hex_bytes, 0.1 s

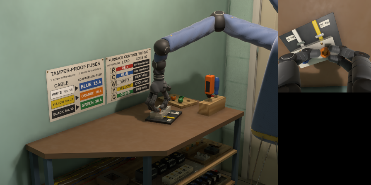R 101 754 2149, -1 100 0, -75 0 -66, 20, tips 0 -22 158, 15 20 161, -15 21 160. Camera 808, 0 29 96, 100 1 0

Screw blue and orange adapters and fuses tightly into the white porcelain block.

8007FF8008057F8A5DF6A800800800800800800800800800
